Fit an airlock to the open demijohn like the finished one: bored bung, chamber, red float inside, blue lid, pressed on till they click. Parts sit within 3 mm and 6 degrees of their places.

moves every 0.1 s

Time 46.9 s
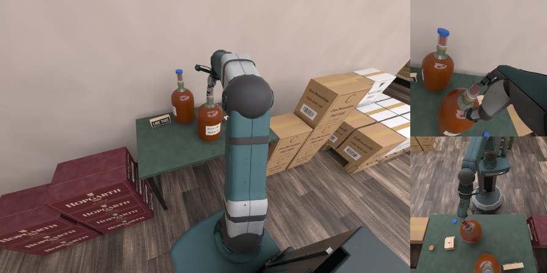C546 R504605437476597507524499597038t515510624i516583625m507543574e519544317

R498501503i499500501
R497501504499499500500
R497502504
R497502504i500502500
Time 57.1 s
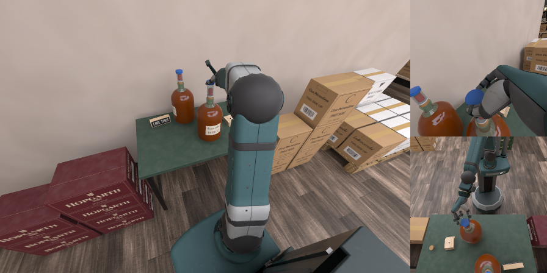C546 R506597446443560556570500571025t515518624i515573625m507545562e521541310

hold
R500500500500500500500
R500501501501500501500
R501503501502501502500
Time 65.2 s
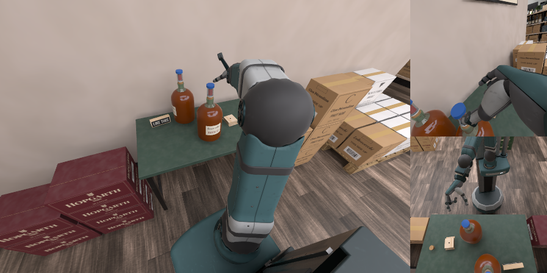C546 R520585432447557563576500564055t515499624i515594625m507544575e523536294

hold
hold
R500500500
hold
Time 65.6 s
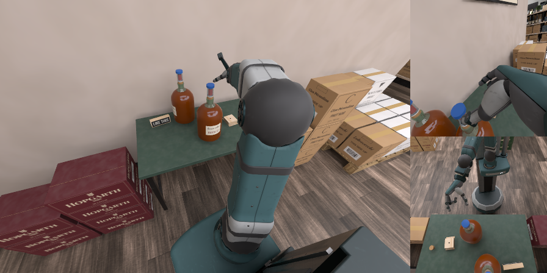C546 R520585432447558563576500565055t515499624i515594625m507544575e523536294

hold
hold
hold
hold
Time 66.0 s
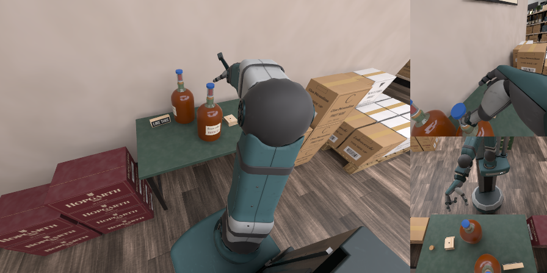C546 R520585432447558563576500565055t515499624i515594625m507544575e523536294

done
